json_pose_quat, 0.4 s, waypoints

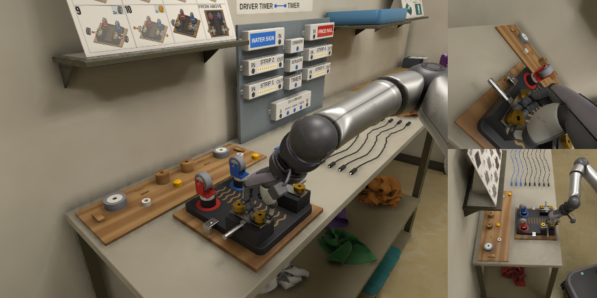R 397 -204 75, -3 1 -100, 93 -37 -3, 18, tips 12 24 104, 20 54 105, 5 55 105, -8 36 47. Base. Camera 247 249 426, 40 -82 -40, -91 -42 -5
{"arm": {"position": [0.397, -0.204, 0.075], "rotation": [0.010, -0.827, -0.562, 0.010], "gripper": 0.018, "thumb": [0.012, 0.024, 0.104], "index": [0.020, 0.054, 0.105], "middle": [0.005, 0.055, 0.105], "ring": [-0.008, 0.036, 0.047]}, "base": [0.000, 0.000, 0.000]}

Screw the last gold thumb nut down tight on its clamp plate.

{"arm": {"position": [0.399, -0.203, 0.076], "rotation": [0.001, -0.984, -0.177, 0.000], "gripper": 0.004, "thumb": [0.014, 0.035, 0.101], "index": [0.019, 0.048, 0.104], "middle": [0.005, 0.049, 0.103], "ring": [-0.008, 0.034, 0.048]}}
